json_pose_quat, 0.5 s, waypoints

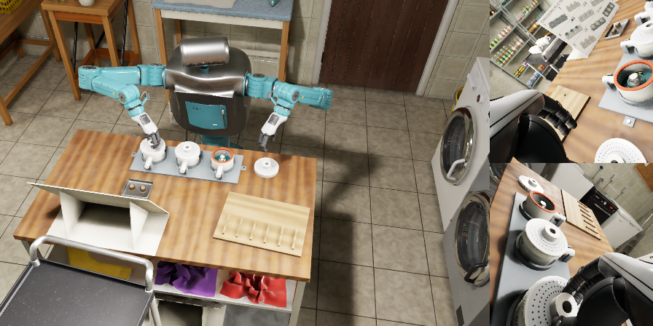R 528 -156 93, 0 -1 -100, 64 77 -1, 28, tips 16 25 124, 23 68 125, 4 67 125. L 518 329 152, 0 0 -100, -89 45 0, 52, tips 15 -13 124, 21 -80 125, 4 -81 125. Base. Camera 1863 406 1418, -69 -9 -72, -15 99 2
{"right": {"position": [0.528, -0.156, 0.093], "rotation": [0.000, 0.342, 0.940, -0.004], "gripper": 0.028, "thumb": [0.016, 0.025, 0.124], "index": [0.023, 0.068, 0.125], "middle": [0.004, 0.067, 0.125]}, "left": {"position": [0.518, 0.329, 0.152], "rotation": [0.002, -0.526, 0.850, -0.001], "gripper": 0.052, "thumb": [0.015, -0.013, 0.124], "index": [0.021, -0.080, 0.125], "middle": [0.004, -0.081, 0.125]}, "base": [0.000, 0.000, 0.000]}

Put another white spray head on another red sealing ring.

{"right": {"position": [0.530, -0.156, 0.091], "rotation": [0.000, 0.510, 0.860, -0.001], "gripper": 0.031, "thumb": [0.016, 0.022, 0.124], "index": [0.023, 0.069, 0.125], "middle": [0.004, 0.068, 0.125]}}
